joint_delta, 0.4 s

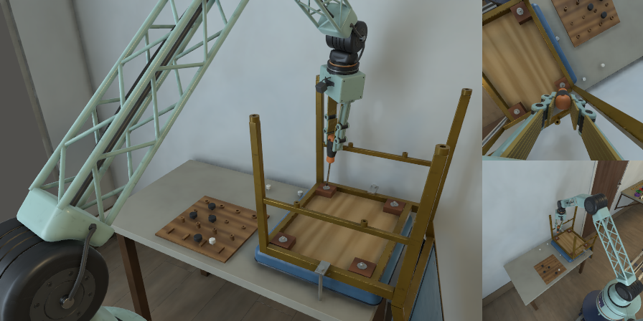R joints 54 46 79 8 50 -154, 609 -738 286, 14 -1 -99, 99 10 13, 32. Torso joints 46. Base. Camera -447 -189 803, 87 -20 -44, -25 -97 -6

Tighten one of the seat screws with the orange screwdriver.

R498501501489501783468 B500500500
